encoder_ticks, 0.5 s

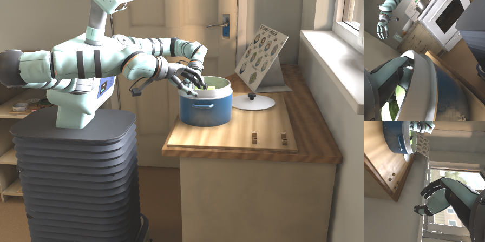R joints 97 122 -76 122 153 -27 -83, 519 -338 264, 76 0 -64, 22 94 26, 31, tips 13 18 105, 18 61 105, 3 62 106. L joints 72 69 -49 122 125 -64 -14, 438 89 90, 0 -16 -99, 4 99 -16, 81, tips 13 12 103, 18 -91 104, 3 -91 105. Torso joints 132. Base. Camera 648 -1375 589, -15 92 -37, 99 15 -3
3157,3439,1183,3441,3794,1743,1107,31,13,18,105,18,61,105,3,62,106,2864,2830,1486,3431,3467,1317,1886,81,13,12,103,18,-91,104,3,-91,105,132,0,0,2048

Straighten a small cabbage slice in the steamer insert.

3157,3439,1183,3441,3794,1743,1107,31,12,18,105,18,61,105,3,62,106,2865,2830,1487,3431,3467,1317,1887,69,13,6,104,19,-88,105,3,-88,105,132,0,0,2048
